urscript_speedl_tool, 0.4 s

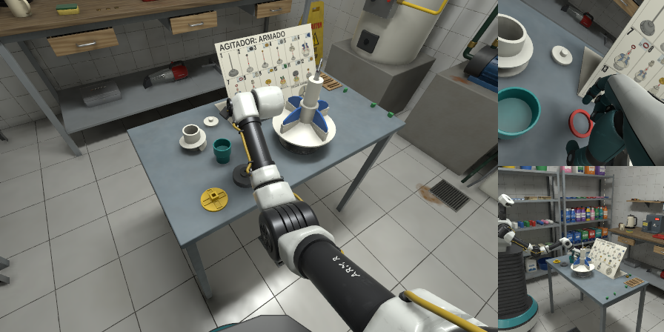R 3 536 599, -3 100 3, -35 -4 94, 38, tips 13 11 118, 15 85 119, 6 44 73, -10 42 64, -22 39 59. Base. Head -18 42. Camera 607, 3 76 65, 100 -4 0

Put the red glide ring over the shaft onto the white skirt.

speedl(in_tool([-0.090, 0.075, 0.064, 0.07, 0.01, 0.51]), a=5)
rq_move(145)
set_thumb([0.005, 0.000, 0.001])
set_index([0.000, 0.000, 0.000])
set_middle([0.000, -0.002, 0.003])
set_ring([0.000, -0.002, 0.003])
set_little([0.000, 0.000, 0.000])
set_base([0.000, 0.000, 0.000])
set_head([0.00, 0.00])
